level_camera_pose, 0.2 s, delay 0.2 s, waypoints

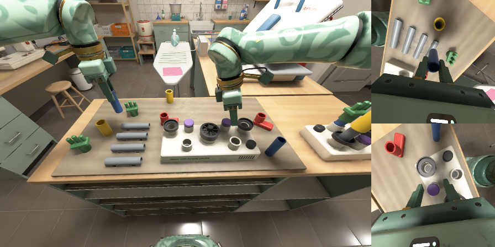R 166 290 312, 32 94 -7, -20 0 -98, 50. L -254 238 363, -1 100 0, -29 0 96, 27. Base. Camera 428, 0 72 69, 100 0 0
R541572328532594493480500402050 L437560341499600500471500596027 B500500500

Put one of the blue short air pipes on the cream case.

R564572318530595496487500401049 L462560328500600500471500596023 B500499500
